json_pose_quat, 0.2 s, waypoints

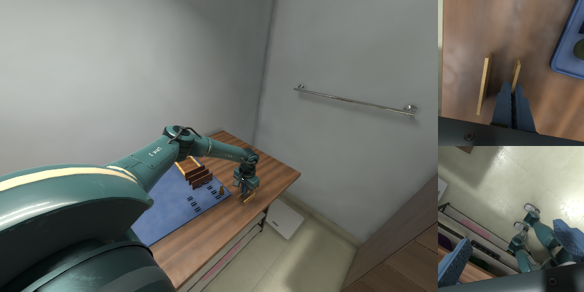R 370 -278 420, -1 -1 -100, -76 -65 1, 110. L 548 284 30, 0 1 -100, 18 98 0, 3. Base. Head 40 34. Camera 97 57 623, 63 53 -56, 64 -77 0
{"right": {"position": [0.370, -0.278, 0.420], "rotation": [0.004, 0.907, -0.421, -0.001], "gripper": 0.110}, "left": {"position": [0.548, 0.284, 0.030], "rotation": [0.001, -0.088, -0.996, -0.003], "gripper": 0.003}, "base": [0.000, 0.000, 0.000], "head": [0.699, 0.593]}

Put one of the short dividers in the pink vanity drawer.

{"left": {"position": [0.548, 0.284, 0.037], "gripper": 0.000}}
